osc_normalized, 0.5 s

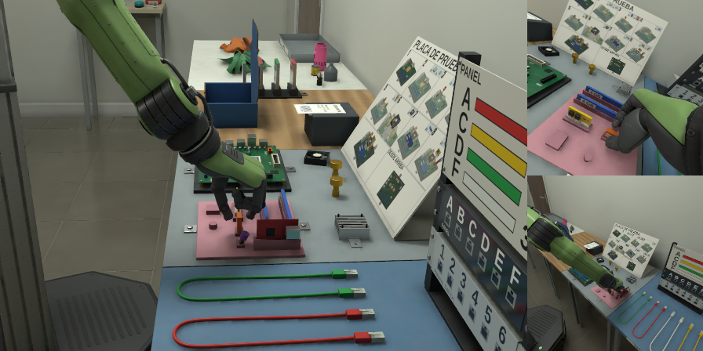R 225 -650 846, 6 16 -98, 94 -35 0, 10, tips 15 29 125, 16 65 126, 6 44 74, -10 40 66. Base. Camera -118 -1432 1273, 41 83 -39, 90 -43 2

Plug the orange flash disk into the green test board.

[0.000, -0.003, -0.035, 0.000, 0.000, 0.000, 0.79, 0.000, 0.000, 0.000, 0.000, 0.000, 0.000, 0.000, 0.000, 0.000, 0.000, 0.000, 0.000, 0.000, 0.000, 0.000]
